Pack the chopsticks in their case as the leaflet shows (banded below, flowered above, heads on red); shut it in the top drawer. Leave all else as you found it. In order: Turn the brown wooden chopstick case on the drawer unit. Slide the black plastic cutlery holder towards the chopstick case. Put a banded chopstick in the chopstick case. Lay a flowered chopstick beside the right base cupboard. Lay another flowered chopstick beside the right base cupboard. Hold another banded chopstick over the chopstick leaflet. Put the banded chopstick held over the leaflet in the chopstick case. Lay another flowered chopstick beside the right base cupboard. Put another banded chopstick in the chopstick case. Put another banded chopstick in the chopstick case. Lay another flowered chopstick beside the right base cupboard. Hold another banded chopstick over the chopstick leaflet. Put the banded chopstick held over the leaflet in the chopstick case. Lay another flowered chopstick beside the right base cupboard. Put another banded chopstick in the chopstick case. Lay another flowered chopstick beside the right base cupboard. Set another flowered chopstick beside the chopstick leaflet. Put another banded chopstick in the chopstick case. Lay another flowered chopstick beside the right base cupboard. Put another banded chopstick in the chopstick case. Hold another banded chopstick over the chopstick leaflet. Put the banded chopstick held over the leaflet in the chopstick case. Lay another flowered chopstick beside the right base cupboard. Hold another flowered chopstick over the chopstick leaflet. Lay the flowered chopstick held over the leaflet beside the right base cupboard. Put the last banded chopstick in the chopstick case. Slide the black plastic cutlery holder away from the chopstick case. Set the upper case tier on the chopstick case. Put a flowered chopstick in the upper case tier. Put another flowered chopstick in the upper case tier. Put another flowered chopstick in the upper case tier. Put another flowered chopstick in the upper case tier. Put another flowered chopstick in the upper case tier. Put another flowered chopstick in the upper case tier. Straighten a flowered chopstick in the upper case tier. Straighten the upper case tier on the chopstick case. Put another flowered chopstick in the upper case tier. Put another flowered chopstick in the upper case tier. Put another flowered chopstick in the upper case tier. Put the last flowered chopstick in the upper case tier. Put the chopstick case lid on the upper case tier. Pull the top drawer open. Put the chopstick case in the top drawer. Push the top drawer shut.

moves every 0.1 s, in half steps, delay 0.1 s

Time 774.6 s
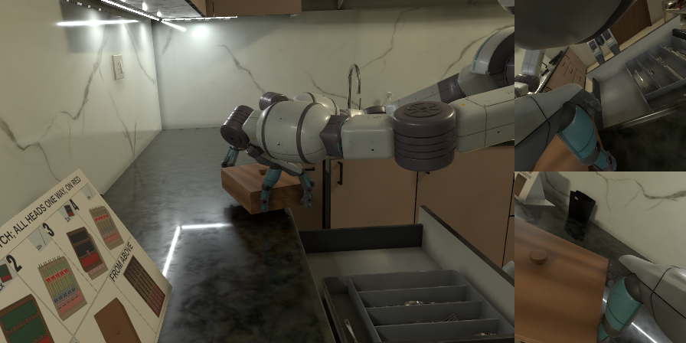C516 R490600597505599490404502472097t514501653i529619655m509617654e612573659 L517601531497600509404500471100t521502653i534382655m508382654e582543462

B497499500
B498499500
hold
Lt489502498 B496499500
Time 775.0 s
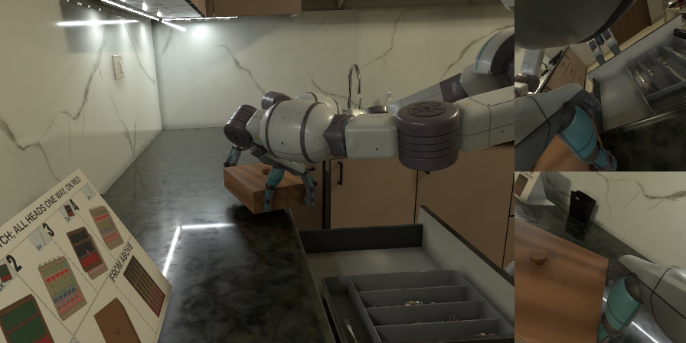C516 R491600597505599490404502472098t514500653i529619654m509618654e613573659 L518601531497600509404499471100t521502654i534382655m509382654e584543462

Lt496500500m499502500 B485497500
Lt499495500i500502500m500504500 B470494500
Lt500491501i500505500m500505500 B460491500
Lt498491501 B459491500
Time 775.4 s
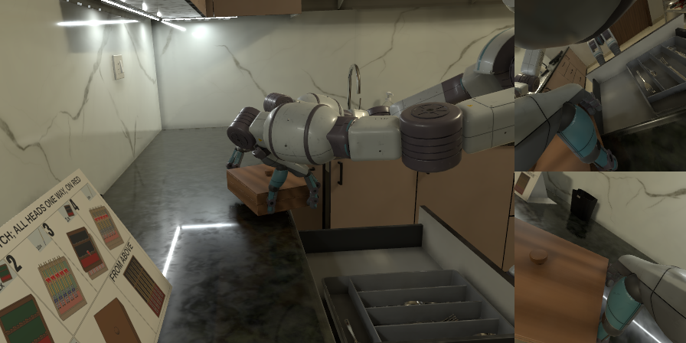C516 R496602598506599490404503472098t514500653i530619654m509618654e618573660 L522602532497600509404500471099t524501654i534383655m511382654e589543464

Ri504499500 Lt496495500i500502500 B469493500
Lt495500499i500499500m497503500
Lt494503499i500498500
Lt494505499i500498500m497502500
